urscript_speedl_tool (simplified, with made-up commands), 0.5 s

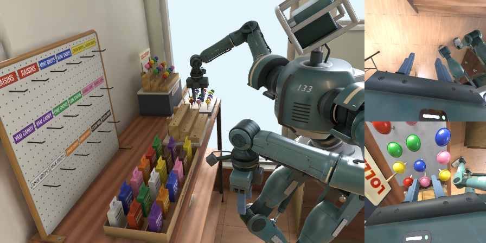R 37 601 1482, 1 100 0, 97 -1 -23, 33. L 121 562 625, 0 100 0, 42 0 91, 53. Base. Camera 686, -4 44 90, 100 9 0

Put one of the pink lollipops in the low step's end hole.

right: speedl(in_tool([0.000, 0.001, 0.019, 0.00, 0.01, 0.00]), a=5)
right: rq_move(205)
left: speedl(in_tool([0.000, 0.000, 0.000, 0.00, 0.00, 0.00]), a=5)
left: rq_move(133)
set_base([0.000, 0.000, 0.000])
